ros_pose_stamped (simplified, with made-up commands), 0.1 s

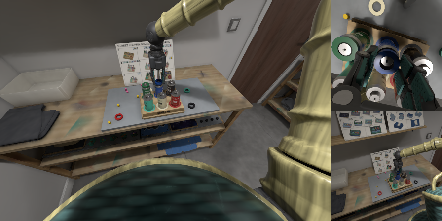R 691 19 998, 1 0 -100, 18 -98 0, 44. Camera 127 -3 1379, 65 -2 -76, -4 -100 0
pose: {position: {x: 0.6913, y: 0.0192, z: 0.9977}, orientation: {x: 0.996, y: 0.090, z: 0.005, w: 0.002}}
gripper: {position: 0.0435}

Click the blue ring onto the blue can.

pose: {position: {x: 0.6915, y: 0.0190, z: 0.9882}, orientation: {x: 0.996, y: 0.090, z: 0.005, w: 0.001}}
gripper: {position: 0.0323}
